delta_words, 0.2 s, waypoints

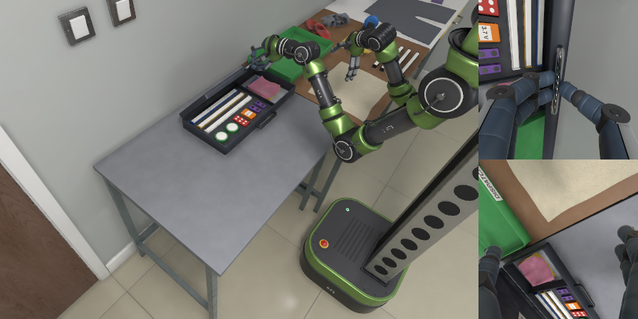R 471 739 1148, -12 95 28, 38 31 -87, 126, tips 0 -75 145, 12 74 146, -12 74 146. L 97 693 1060, -52 76 40, -60 -66 46, 3, tips 0 9 144, 12 -11 147, -12 -12 147. Base. Camera 1761, 4 77 63, 100 -5 0

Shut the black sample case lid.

R right 0 close 1t500500500i500500500 L right 14 down 16 near 12 tipaway 1 tipleft 1 close 3t500494498i500510496m500507497 B500500500
